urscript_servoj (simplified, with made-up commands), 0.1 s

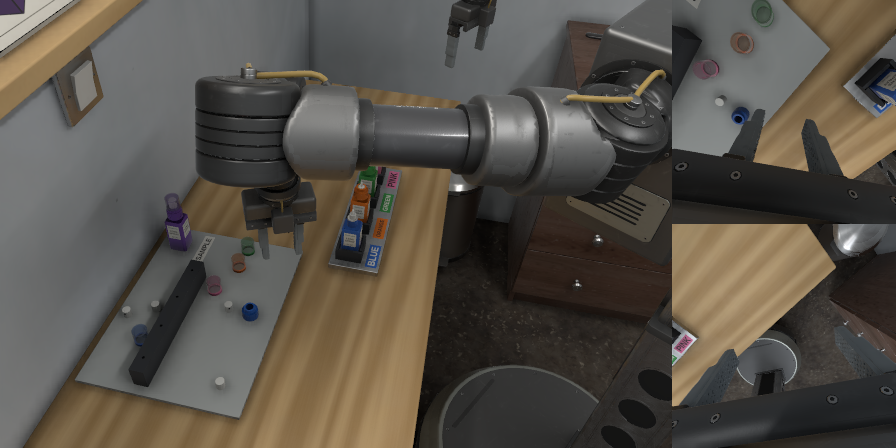R joints 107 33 -112 99 -76 12 154, 541 -266 204, 0 0 -100, 0 -100 0, 110. L joints 104 54 -124 112 -65 -1 -68, 455 389 111, 0 -1 -100, -56 -83 1, 43. Torso joints 766. Base. Camera -69 847 815, 48 -55 -68, -73 -68 3
right: servoj([1.8646, 0.5797, -1.9470, 1.7254, -1.3239, 0.2099, 2.6964])
right: rq_move(0)
left: servoj([1.8111, 0.9380, -2.1691, 1.9566, -1.1376, -0.0127, -1.1944])
left: rq_move(154)
set_torso([0.766])
set_base([0.000, 0.000, 0.0000])

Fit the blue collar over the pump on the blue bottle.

right: servoj([1.8626, 0.5801, -1.9478, 1.7247, -1.3225, 0.2083, 2.6954])
left: servoj([1.7688, 1.0091, -2.1530, 1.8906, -1.1459, -0.0302, -1.0036])
set_torso([0.767])
set_base([0.000, 0.000, -0.0003])
